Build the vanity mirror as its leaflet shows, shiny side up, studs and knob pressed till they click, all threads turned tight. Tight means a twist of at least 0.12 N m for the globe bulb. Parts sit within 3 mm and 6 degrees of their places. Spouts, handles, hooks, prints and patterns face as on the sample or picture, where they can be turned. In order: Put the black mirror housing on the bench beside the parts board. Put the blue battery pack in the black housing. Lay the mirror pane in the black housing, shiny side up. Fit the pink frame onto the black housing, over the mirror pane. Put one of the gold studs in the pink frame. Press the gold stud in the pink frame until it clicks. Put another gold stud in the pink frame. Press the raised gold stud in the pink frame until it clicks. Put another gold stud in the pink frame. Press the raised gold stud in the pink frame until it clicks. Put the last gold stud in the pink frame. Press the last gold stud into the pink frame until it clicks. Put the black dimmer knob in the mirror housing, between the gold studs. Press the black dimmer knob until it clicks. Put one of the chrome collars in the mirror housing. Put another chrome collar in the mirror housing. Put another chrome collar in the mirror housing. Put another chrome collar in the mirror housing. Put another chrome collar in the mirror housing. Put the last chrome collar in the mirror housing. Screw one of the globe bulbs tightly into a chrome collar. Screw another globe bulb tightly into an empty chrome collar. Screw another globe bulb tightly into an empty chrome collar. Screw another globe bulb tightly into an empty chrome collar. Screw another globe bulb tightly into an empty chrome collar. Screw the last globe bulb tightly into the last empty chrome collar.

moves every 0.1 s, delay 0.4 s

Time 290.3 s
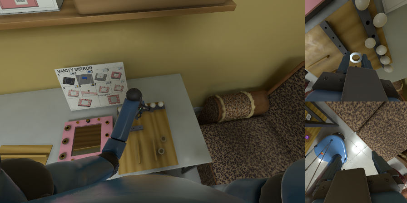C557 R628695225500600500590500456094e552653241 L475698349500600507552495585037e454650269

L452506493503500501500
L453507493503499501500
L457509493502499501500
L464512495502500501500
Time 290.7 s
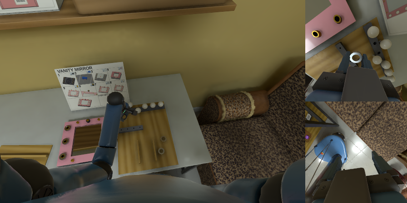C557 R628695225500600500590500456094e552653241 L451698345498599511551491585037e448652259

L478514497
L491513499
L498507500
L501502500
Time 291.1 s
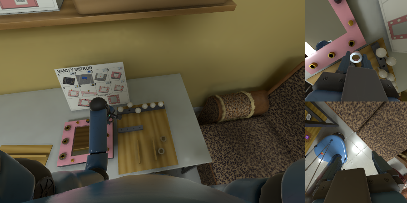C557 R628695225500600500590500456094e552653241 L431702342497599515551489585037e446653255

hold
hold
L500504500
L501507501500499500500
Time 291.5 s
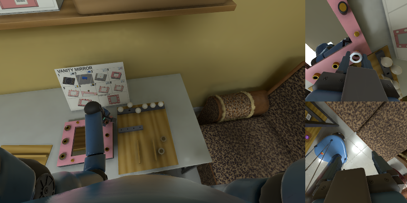C557 R628695225500600500590500456094e552653241 L427706342497599515551488585037e445653255

L501506502
L500503502
L499501502
L499501503
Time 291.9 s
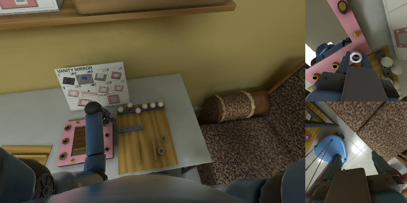C557 R628695225500600500590500456094e552653241 L427707342497599515551488585037e445653255

L499502503
L500503503499500500500
L500503502496500499500
L500502500493500498500
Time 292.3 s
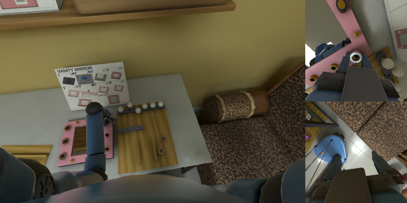C557 R628695225500600500590500456094e552653241 L427708343497599515550488586037e445653256

L500503500491500498500
L501504499490500498500
hold
L500500499498500499500
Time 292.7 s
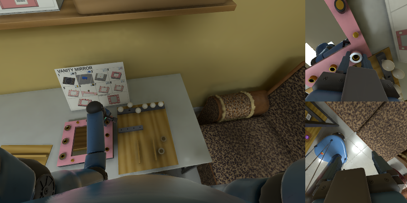C557 R628695225500600500590500456094e552653241 L427710343497599511550492586037e445652260

hold
hold
L501500500500500500513
hold
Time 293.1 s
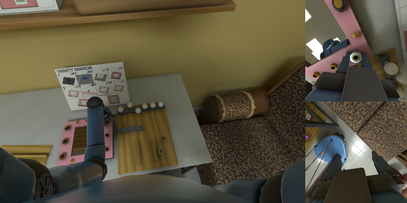C557 R628695225500600500590500456094e552653241 L427711343500600500550500587037e443651264

hold
hold
hold
hold
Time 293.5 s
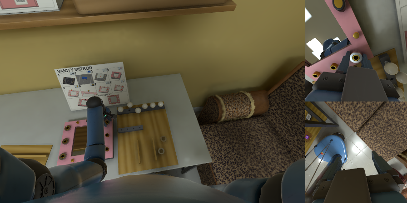C557 R628695225500600500590500456094e552653241 L427711343500600500550500587037e443651265

L499492500
L501484499500500500504
L507477496
L516474492500499500500
L530484485500497500500
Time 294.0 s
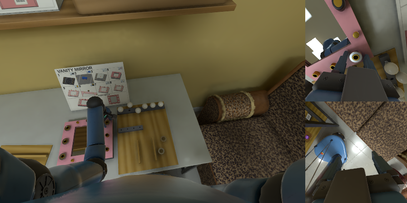C557 R628695225500600500590500456094e552653241 L427711343500600500550500587050e443651265

L542498479500495500500
L547503476500495500500
L547504476500496500500
L547505477500496500500
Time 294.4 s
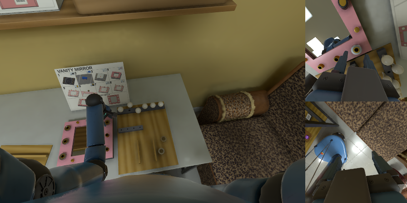C557 R628695225500600500590500456094e552653241 L432701341500600500549500587054e445652260

L547505477500495499500
L547504477499495499500
L547504476499495499500
L548504476500495499500
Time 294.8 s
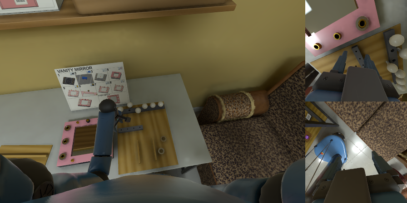C557 R628695225500600500590500456094e552653241 L450702332499600500543500590054e447653252

L548504477500495500500
L548504477500496500500
L547504477500496499500
L547504477500495499500
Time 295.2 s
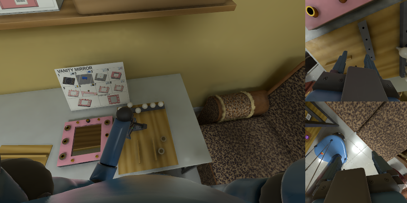C557 R628695225500600500590500456094e552653241 L473704320499600500536500593054e447654244

L547505478500495499500
L544505479499496499500
L539506481499496499500
L526509488
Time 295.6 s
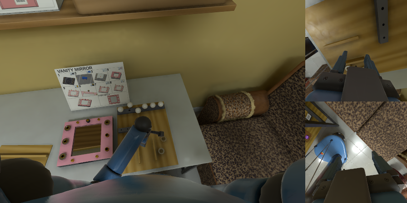C557 R628695225500600500590500456094e552653241 L494705309499600500529500596054e447654246

L513511495500499499500
L505508499
hold
L500500500500500500500
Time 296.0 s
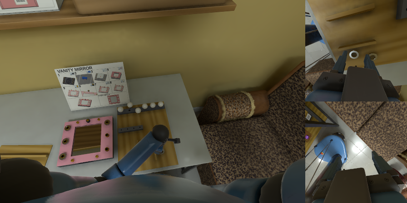C557 R628695225500600500590500456094e552653241 L512708301499600500523500597054e452653249

hold
L500500500
L499504500
L499508500
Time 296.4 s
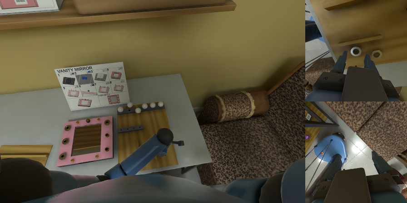C557 R628695225500600500590500456094e552653241 L514711300500600500523500597054e452653249

L499513500
L498517500
L499515500
L500510500
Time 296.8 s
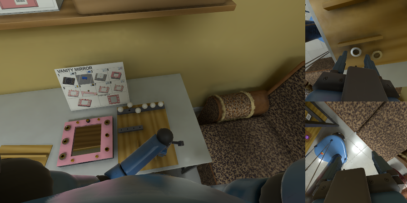C557 R628695225500600500590500456094e552653241 L514712300500600500522500597054e452653249

L500505500
hold
hold
L500500500500500500460
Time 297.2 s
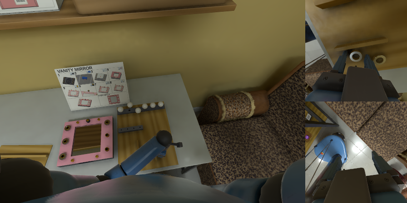C557 R628695225500600500590500456094e552653241 L514719300500600500522500597054e452653249

L500500500500500500460
L500499500500500500460
hold
L500500500500500500460
L500500500500500500490
L500499500500500500490
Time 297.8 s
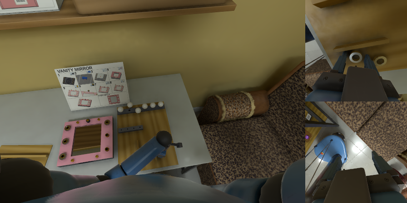C557 R628695225500600500590500456094e552653241 L514719300500600500522500597052e452653249

L500494500500500500490
L500486500
L499475500
L496468501
